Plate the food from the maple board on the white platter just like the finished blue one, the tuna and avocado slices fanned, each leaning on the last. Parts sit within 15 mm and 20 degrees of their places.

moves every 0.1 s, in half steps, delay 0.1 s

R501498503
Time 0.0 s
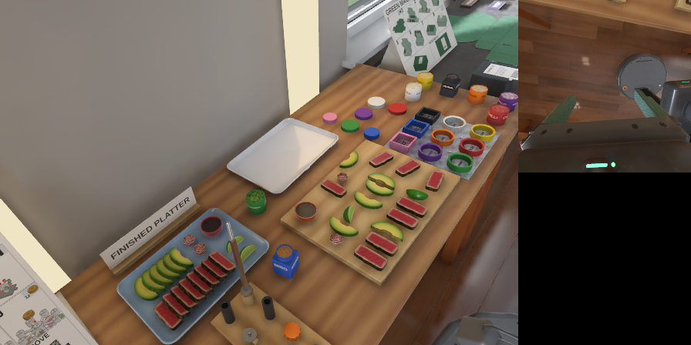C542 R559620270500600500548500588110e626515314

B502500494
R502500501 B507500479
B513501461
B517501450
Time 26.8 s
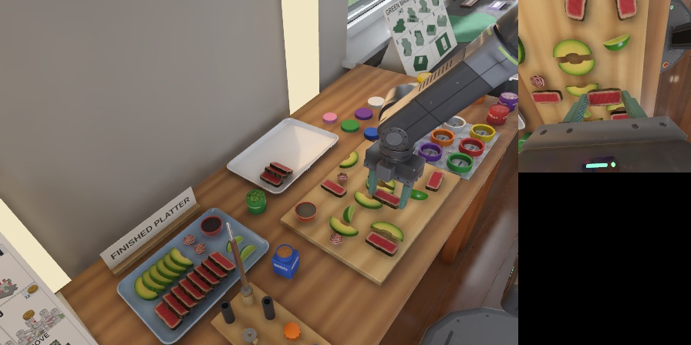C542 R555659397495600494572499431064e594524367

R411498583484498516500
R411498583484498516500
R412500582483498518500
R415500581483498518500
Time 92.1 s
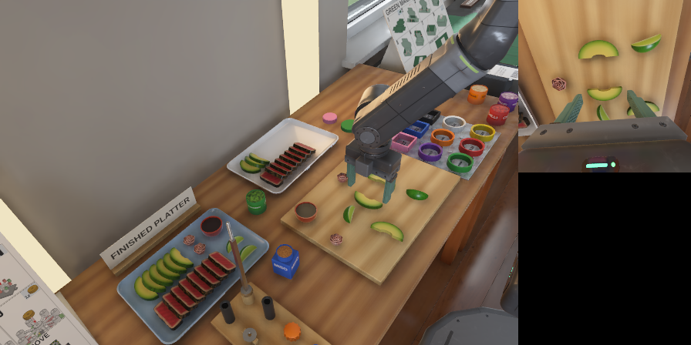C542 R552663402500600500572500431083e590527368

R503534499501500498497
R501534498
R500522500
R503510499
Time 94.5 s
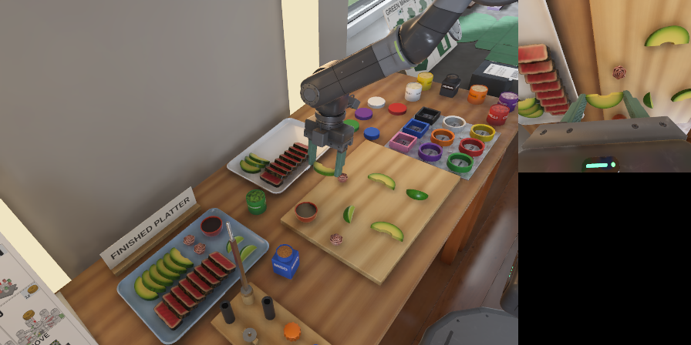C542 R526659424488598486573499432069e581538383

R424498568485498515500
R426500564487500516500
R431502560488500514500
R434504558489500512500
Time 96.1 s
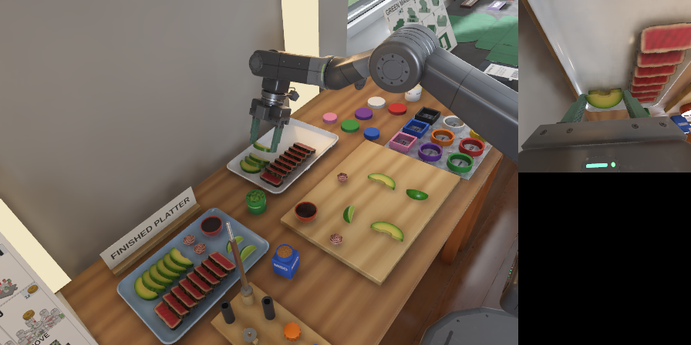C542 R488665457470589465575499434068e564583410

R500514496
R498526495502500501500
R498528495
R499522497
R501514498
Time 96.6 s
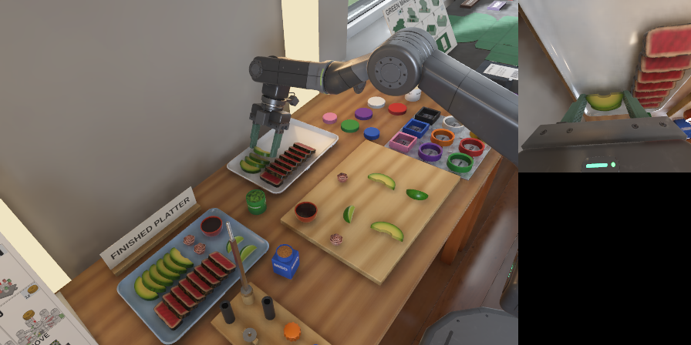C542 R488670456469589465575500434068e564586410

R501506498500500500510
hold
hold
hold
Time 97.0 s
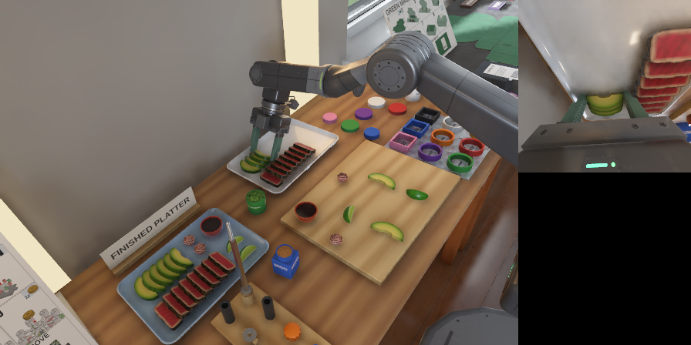C542 R488671456469589465575500434068e563586410

hold
hold
R503496499
R505480503
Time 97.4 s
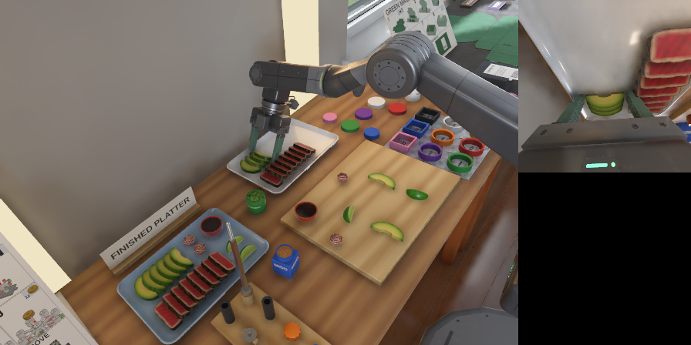C542 R488671456469589465575500434078e563586410

R511462504
R523450496504494502500
R535448483507486504505
R542460466512474507500
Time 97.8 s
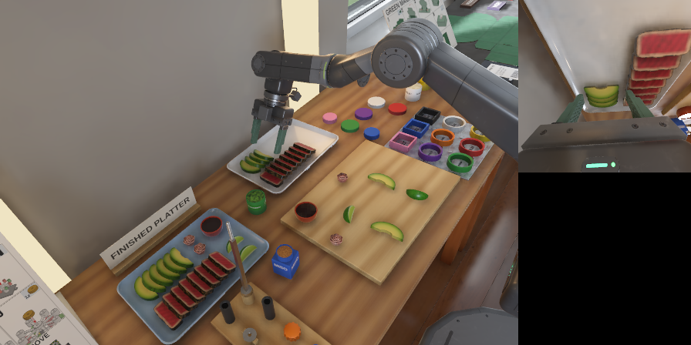C542 R492662456470589466578503437078e567576408

R545478452518462510500
R547490444523448512500
R550496438526436514500
R552498435529428514500
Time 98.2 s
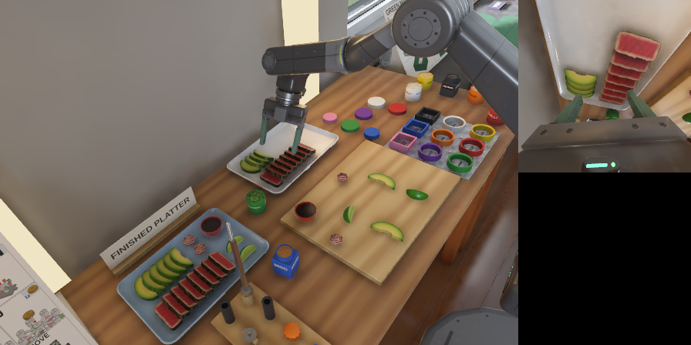C542 R502659444473592470594519472083e572559400

R552498435529424514500
R553498436529420514500
R553498436528420511500
R552498435526420510500
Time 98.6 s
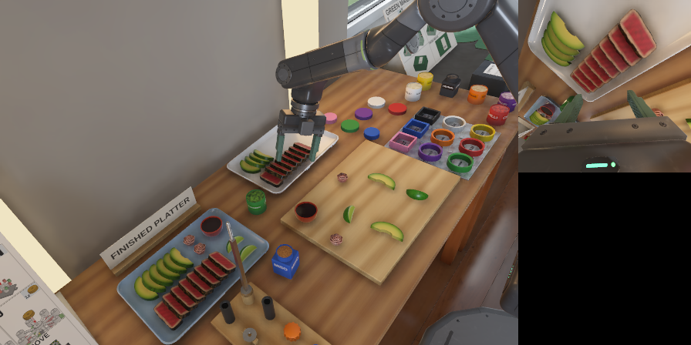C542 R513659430479595477590528533083e577546390

R552498435525420509500
R553498436523420508500
R552498438522420505500
R551498437520418504500
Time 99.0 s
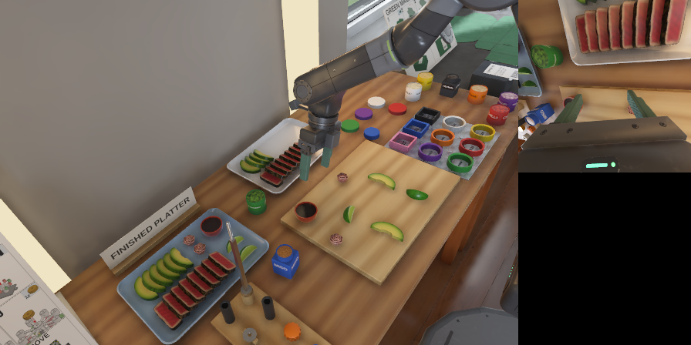C542 R523659418484597483559523578083e580539382

R552498435519418503500
R553498436520418502500
R553498436518418501500
R553500436514418499500
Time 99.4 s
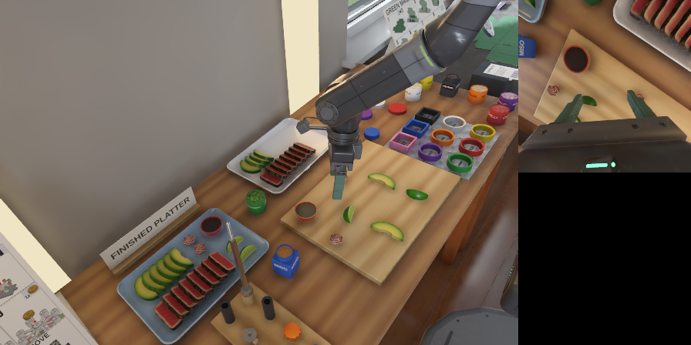C542 R534659404491599490501510599083e585531372

R553500436515418497500
R555502432514418496500
R556504431512422495500
R557510433507438495500
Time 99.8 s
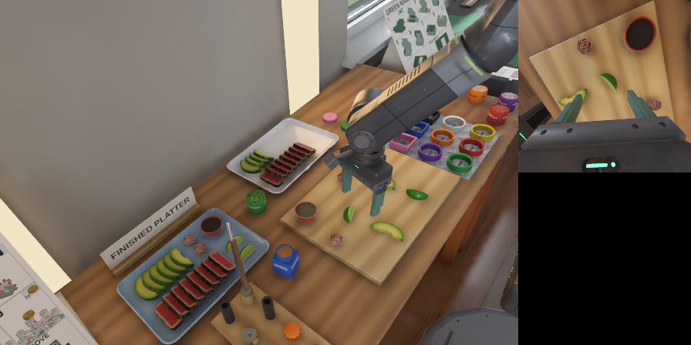C542 R547660388498600498437500578083e591524360

R554512438505456496500
R542510452503476499500
R530508466500490500500
R516506484
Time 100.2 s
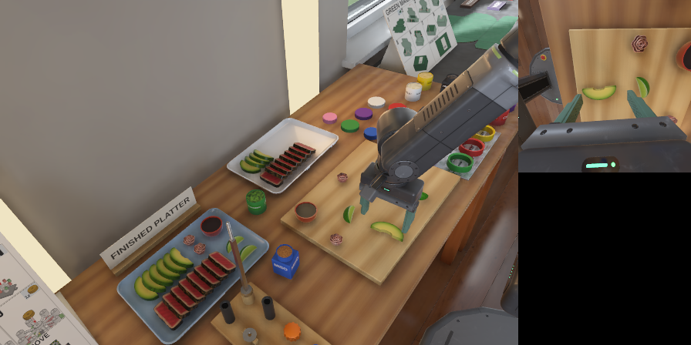C542 R557662377499600500422500562083e594522354

hold
hold
hold
R503518499501498498500
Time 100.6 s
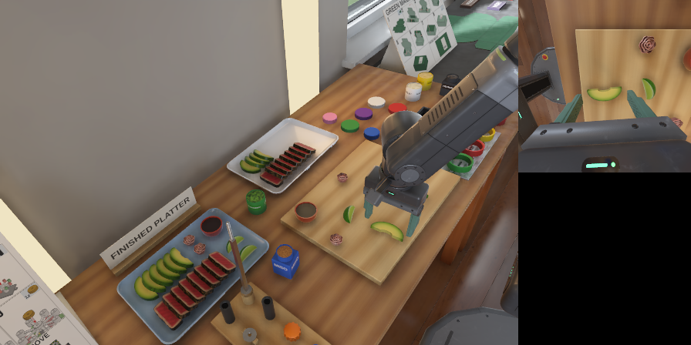C542 R557663377500600499422500562083e594522354

R504534497501498498497
R501534498
R502522501
R503510499
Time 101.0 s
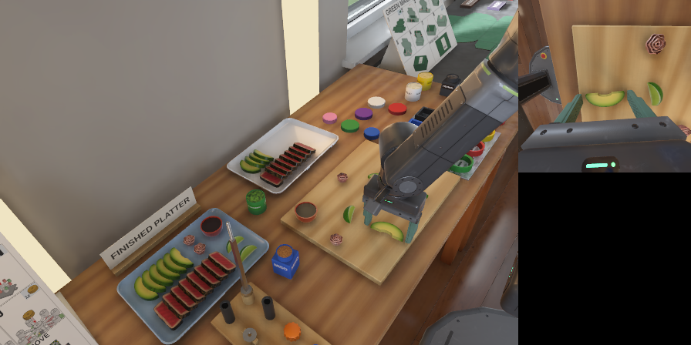C542 R557669377501600500421501562080e587526355

R503502499500500500497
hold
R502500501500500500497
hold
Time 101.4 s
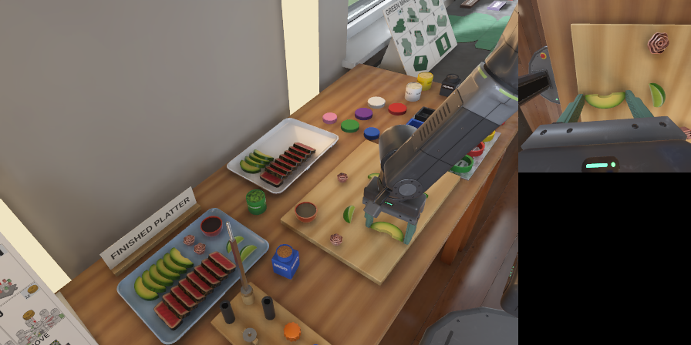C542 R557670377501600500421501562074e587526355

R500498500501500503497
hold
R503498499500500500500
R503500499500500500497
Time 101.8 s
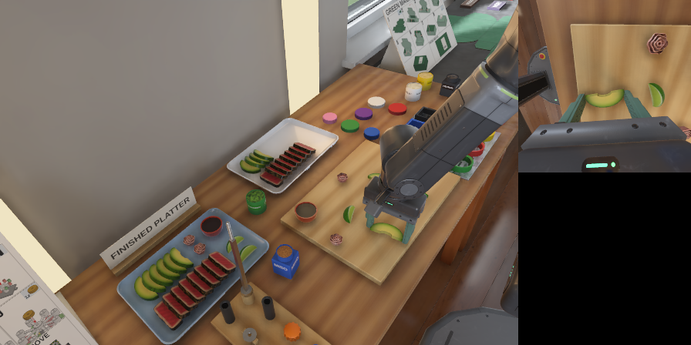C542 R557670377500600500421500562072e587526355

R502500501500500500512
hold
hold
hold
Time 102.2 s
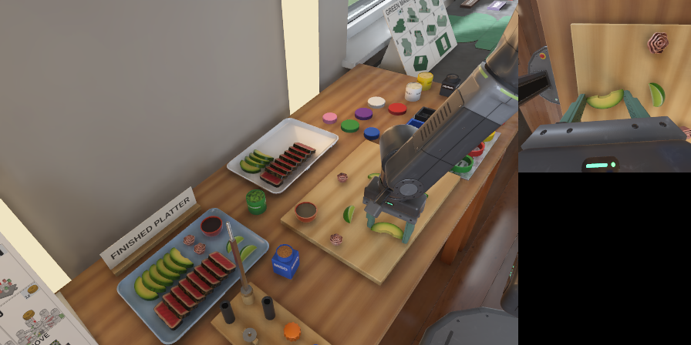C542 R557670377500600500421500562076e587526355

hold
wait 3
R501498498
R501498498500494500500
R499498497500490500500
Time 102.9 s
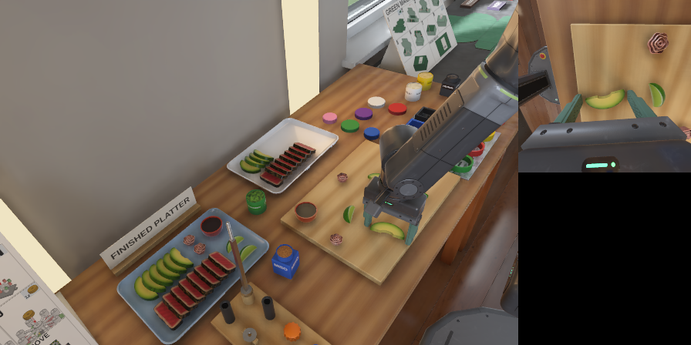C542 R557670377500600500421500561084e587526355

R499500497500488500500
R499500497500488500500
hold
hold
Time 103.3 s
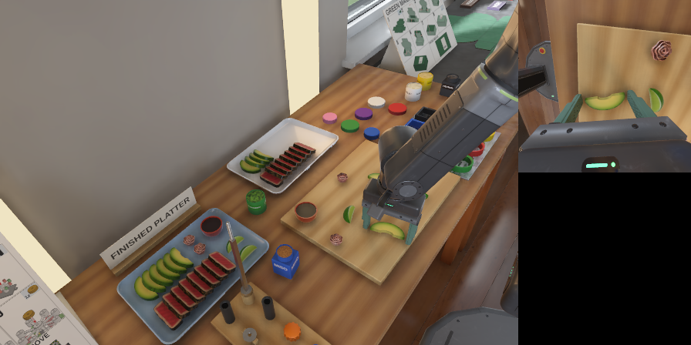C542 R557670376500600500416500554084e587526354

hold
R503498499500500500497
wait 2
R502500501500500500496
hold
R502500501500500500497
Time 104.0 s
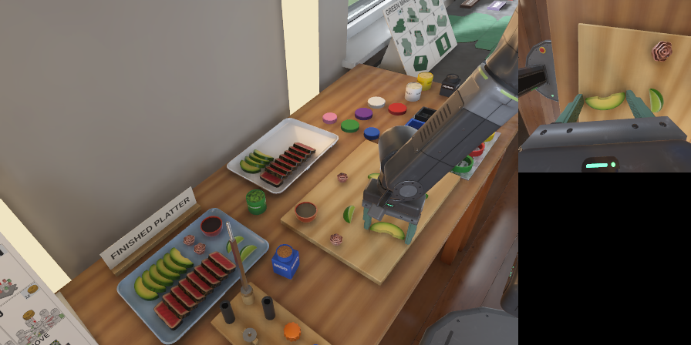C542 R557670376501600500416500554080e587526354

hold
R503498499499500502497
hold
R502498501500500500497
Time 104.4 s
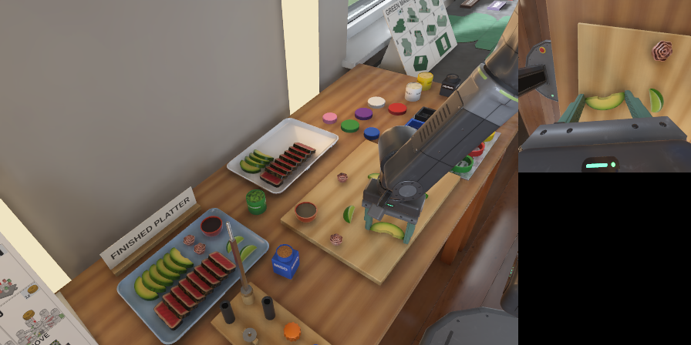C542 R557670376500600500416500554074e587526354

R500500500
hold
R503500499500500500497
hold
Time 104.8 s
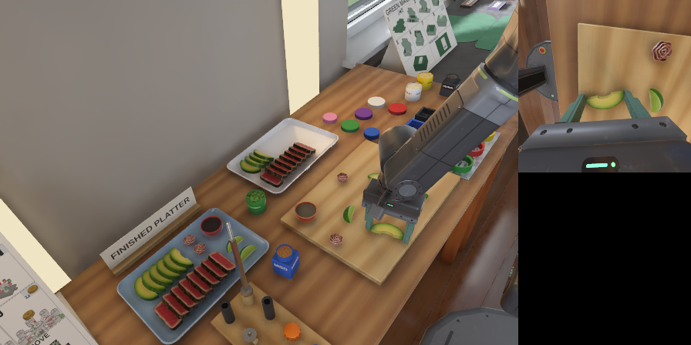C542 R557670376500600500416500554071e587526354

hold
R502498501500500500497
hold
R500500500500500500514
R501500498
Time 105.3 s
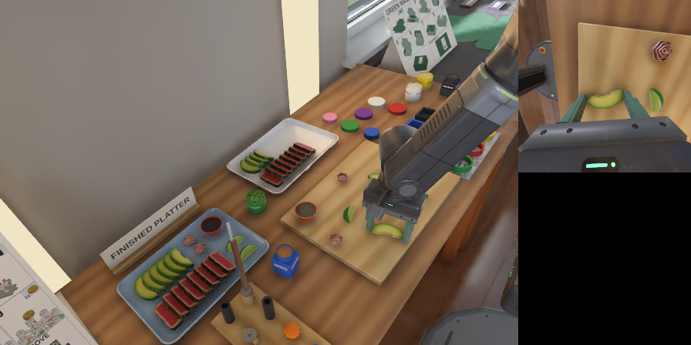C542 R557670376500600500416500554069e587526354

hold
hold
hold
hold
R502498501500494500500
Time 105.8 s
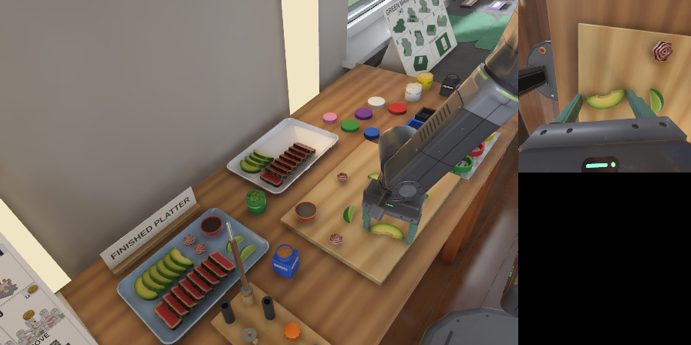C542 R557670376500600500416500554083e587526354

R502498501500484500500
R503498499500476500500
R503500499500474500500
R501500498500482500500
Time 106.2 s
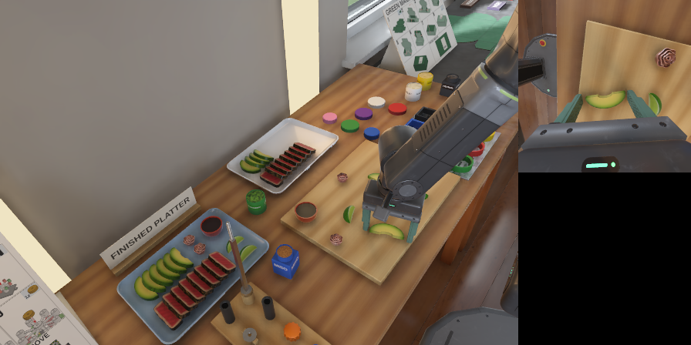C542 R557670376501600500409501541083e587526354

R500500500499492502500
R502498501
hold
R503498499500500500497
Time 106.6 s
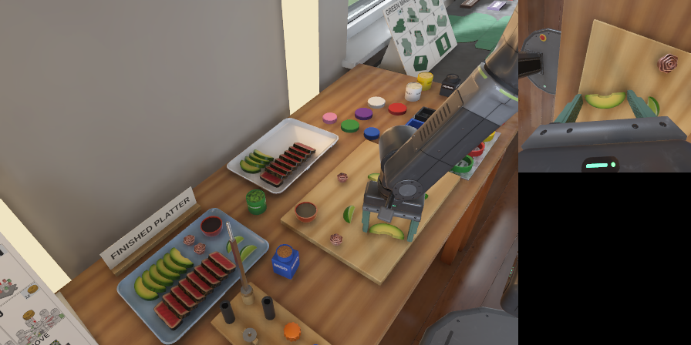C542 R557670376500600500407500537083e587526354

R501500498500500500496
hold
R502500501502500501497
R502498501
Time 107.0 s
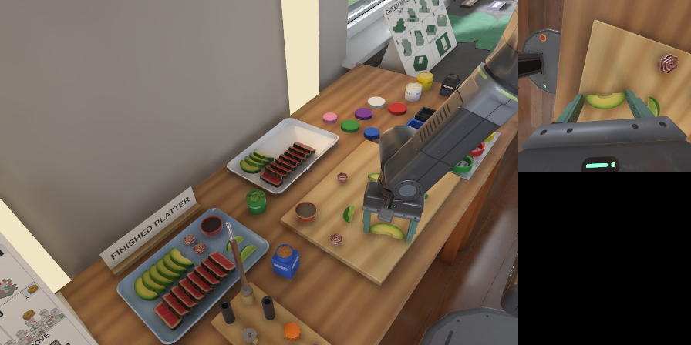C542 R557670376500600500407500537076e587526354

R502498501500500500497
hold
R502500501500500500497
hold
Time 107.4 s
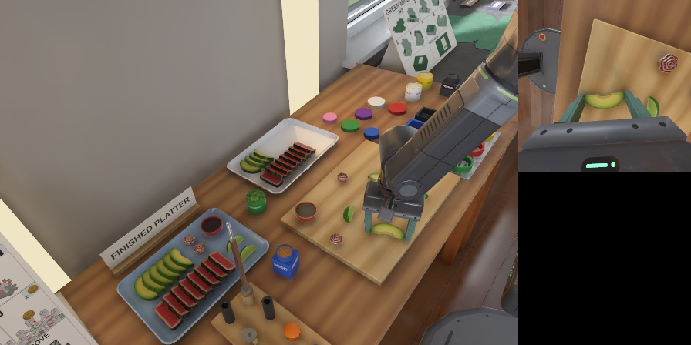C542 R557670376500600500407500537073e587526354

hold
R501498498500500500497
hold
hold
R502500501
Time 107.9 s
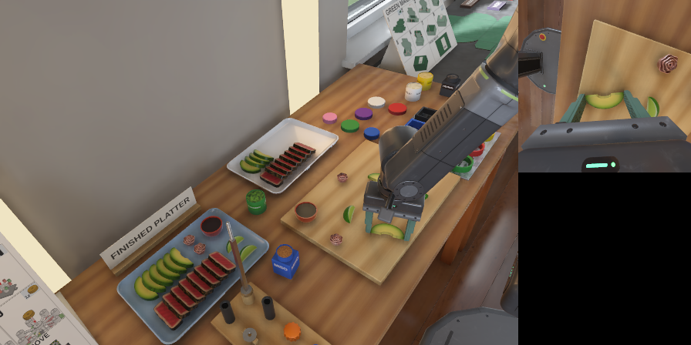C542 R557670376500600500407500537070e587526354

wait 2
R503478499
R499456506500504500500
R478450531497520501500
R456456560495538504500
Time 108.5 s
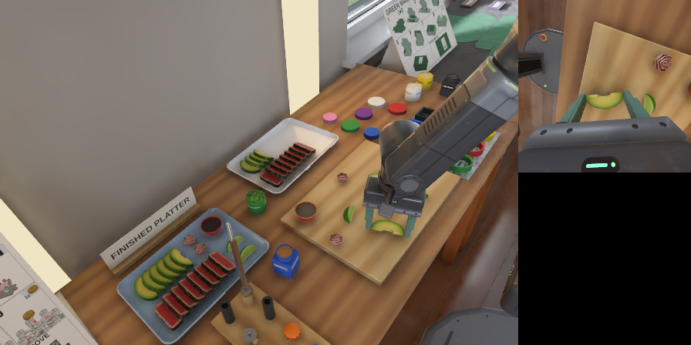C542 R556664377500600500408500540070e593523355

R446474573493560505500
R446490573489580503500
R448498570487588502500
R450498566487588502500
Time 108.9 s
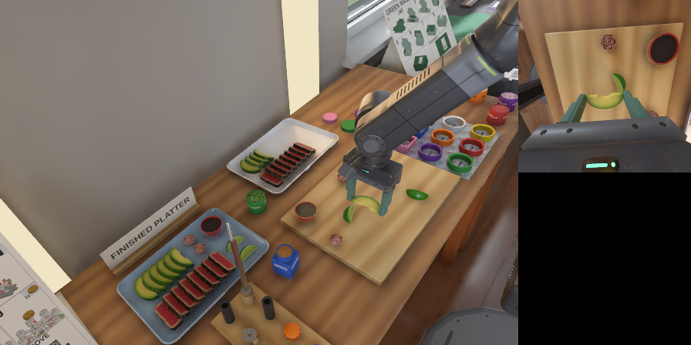C542 R546659390496600495432501573070e591525362

R454498564486588501500
R455500562484588500500
R454500564482588499500
R452498563481588497500
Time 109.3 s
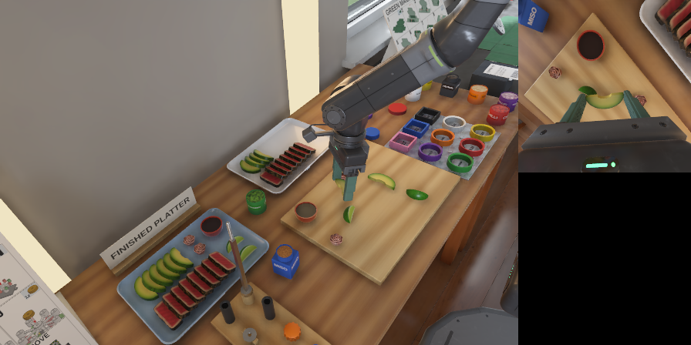C542 R533659406489599487500513599070e585532374

R452498563480588496500
R452498563478586495500
R454498564477586492500
R454500564476586489500
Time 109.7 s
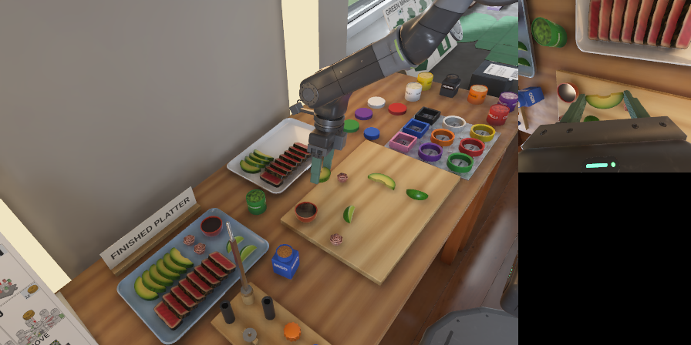C542 R523659420483597480561526575070e580540385

R453500561474586488500
R454498564472584489500
R454498564471584486500
R452500563469584485500
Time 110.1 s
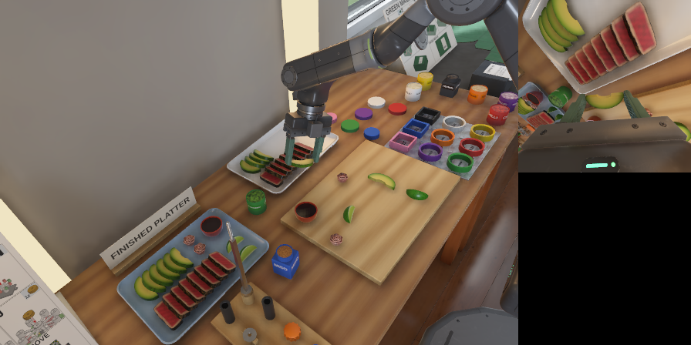C542 R513659433478594475593528525070e577547392

R452502563470582484500
R452504563468580483500
R452508563472570485500
R456514560477556488500
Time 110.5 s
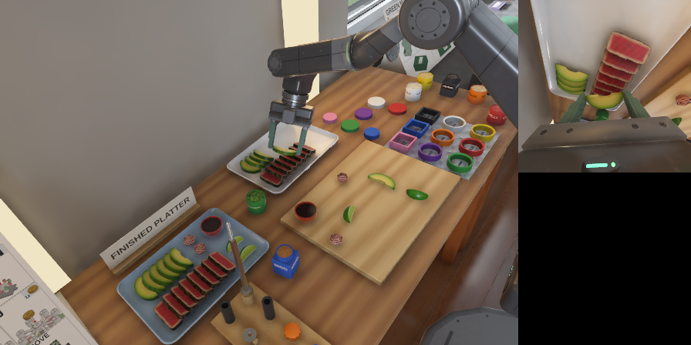C542 R501660448472590467589511455070e571566405

R460516551484536491500
R468516542491520495500
R477512529496510498500
R489508517
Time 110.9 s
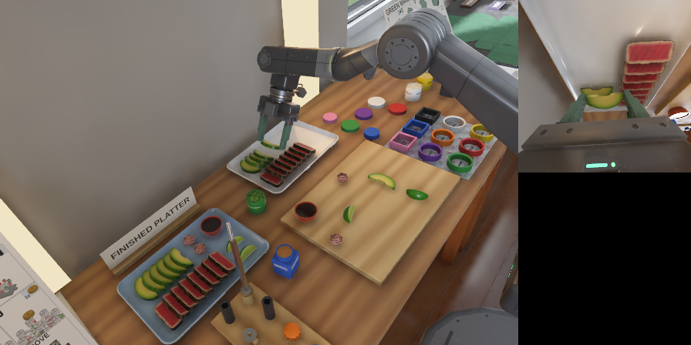C542 R494663458470589465576500435070e567578411

R494502506
hold
R501498498
hold
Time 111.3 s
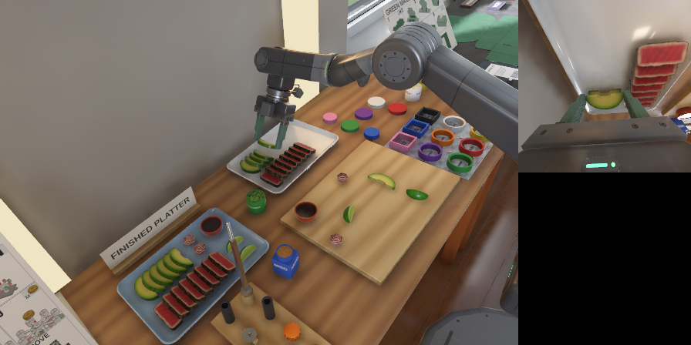C542 R492665461469589465575500434070e566583412

R501500498
R499512497500502500500
R497526496
R498528495
R500522496
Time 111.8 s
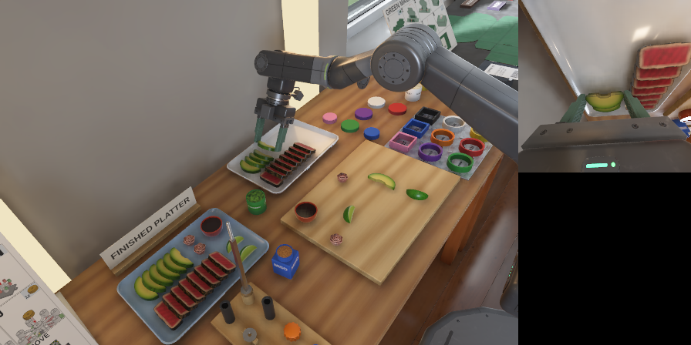C542 R491669460469589465574500433070e566585412

R501512498
R501506498500500500508
hold
hold
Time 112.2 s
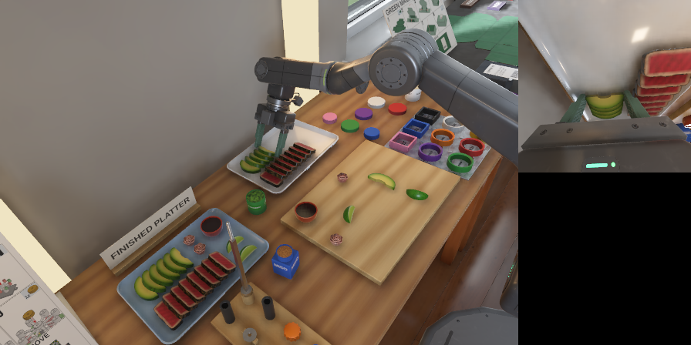C542 R491671460469589465574500433070e565586412

hold
hold
hold
R503496499
R505480503
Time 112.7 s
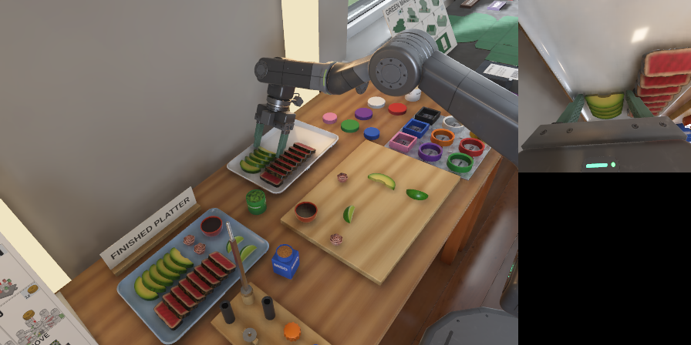C542 R491671460469589465574500433078e565586412

R511462506502498501500
R525450500505488503500
R542448491511478506505
R553460479518462510500
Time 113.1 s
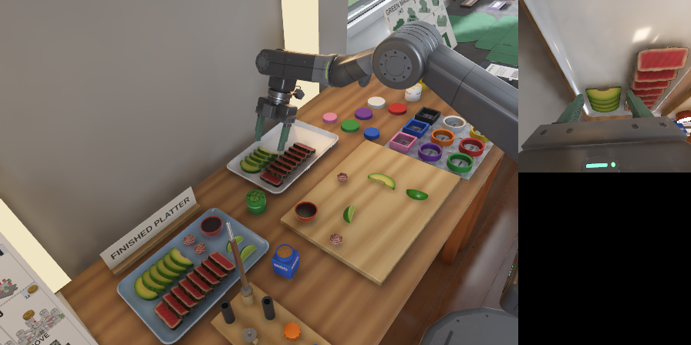C542 R495663461470589466578503438078e569577411

R557478467525446513500
R558490461528432515500
R558494461531426515500
R558498461529424514500
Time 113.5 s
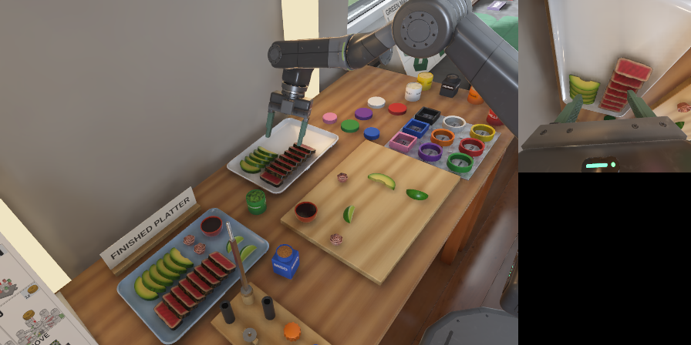C542 R505659455473591470594518471083e573564406

R559498459530422512500
R558498461528420511500
R556498460526420510500
R558500461526420507500
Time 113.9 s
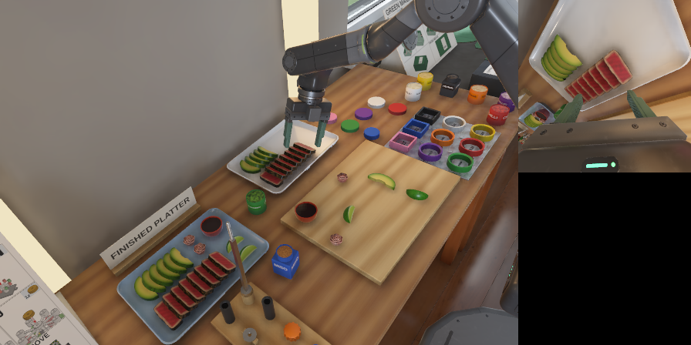C542 R519659446480595478588528539083e579549397

R558498461524418506500
R558498461522418505500
R558498461520418504500
R558498461520418502500
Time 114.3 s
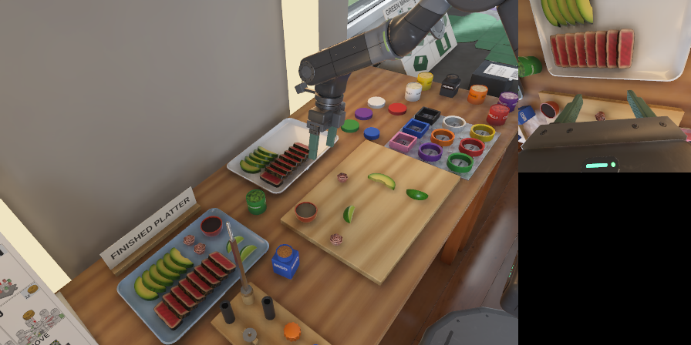C542 R532659437486598485547520586083e584540390

R558498461518418501500
R558500461516418500500
R558500461517416498500
R558502461515416497500
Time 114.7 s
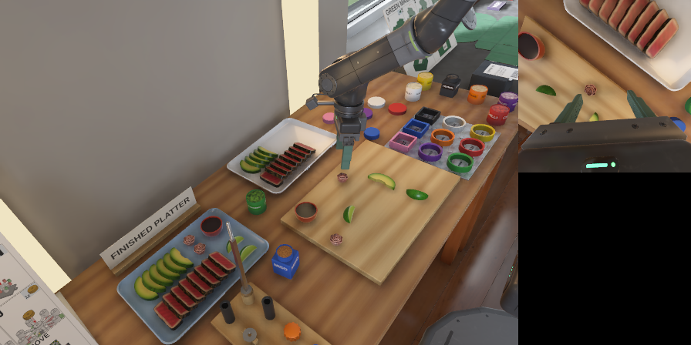C542 R543659430492599491495509599083e588534385

R561504460512420495500
R563508459510432494500
R562512461507446495500
R552510467504468497500
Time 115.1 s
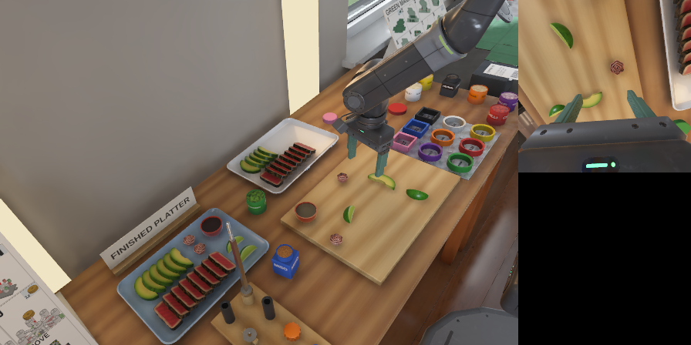C542 R557661421499600499437500577083e594528377

R538508477501486498500
R520504488
hold
hold
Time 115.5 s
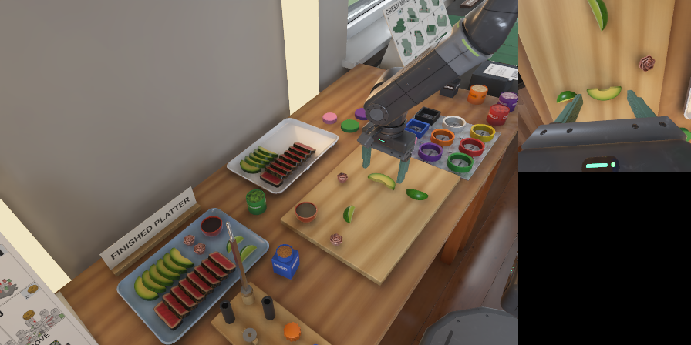C542 R564662417500600500428500570083e595527376

hold
R501518498
R502536496502500501497
R502536496
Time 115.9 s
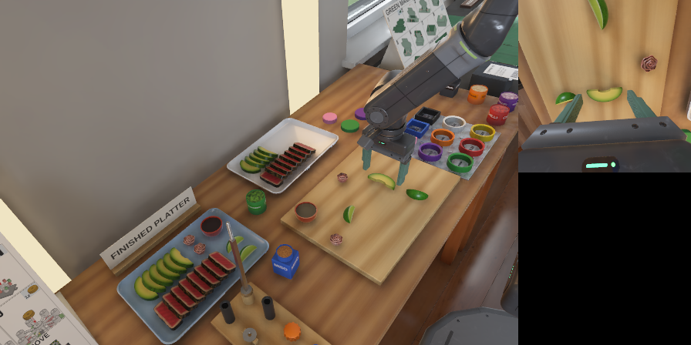C542 R564665417500600500429500570083e594527377

R501522498
R500510500
R503502499500500500497
hold
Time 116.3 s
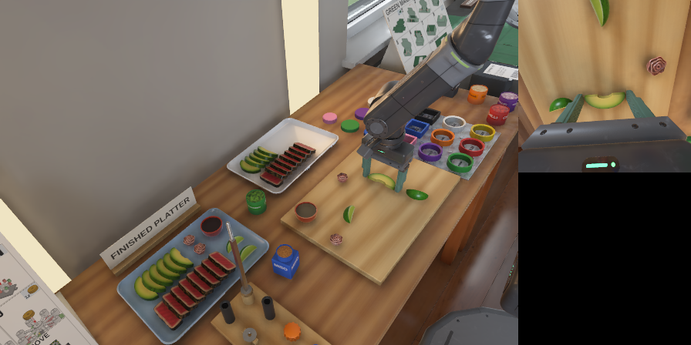C542 R564670416500600500429500570077e590530379

R501498498500500500497
hold
R500498500500500500497
hold
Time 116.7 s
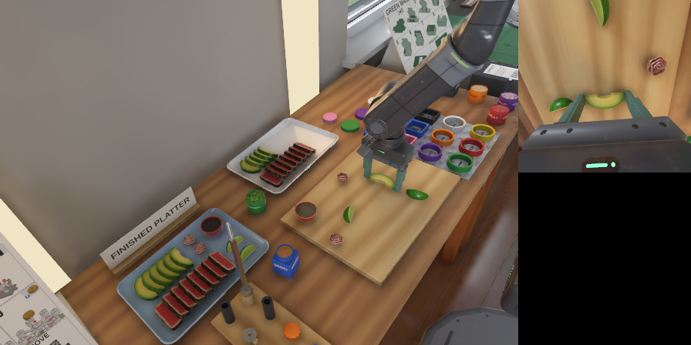C542 R564670416500600500429500570074e590530379

hold
R503500499500500500497
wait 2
R501478498
R497458501499504502500
